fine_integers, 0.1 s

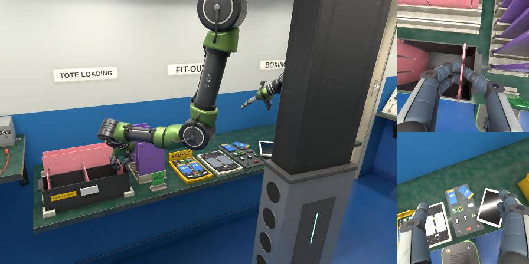R 556 -242 1118, 65 -4 -76, -13 -99 -5, 126, tips 0 -75 146, 12 74 147, -12 74 147. L 446 491 945, 44 15 -89, 15 -99 -9, 0, tips 0 6 145, 12 -9 146, -12 -8 146. Base. Camera -674 594 1542, 86 -35 -37, -37 -93 3
55592,-24222,111816,-29315,2159,-10885,12610,0,-7487,14558,1152,7365,14673,-1152,7365,14673,44561,49144,94483,-29338,-1860,-6916,0,0,647,14503,1152,-852,14644,-1151,-826,14639,0,0,0

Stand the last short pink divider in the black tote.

55583,-24226,111819,-29308,2166,-10869,12610,0,-7483,14560,1152,7360,14675,-1151,7360,14675,44592,49073,93597,-29326,-1866,-6919,0,0,-642,13873,1152,113,14183,-1151,242,14171,-7,17,2
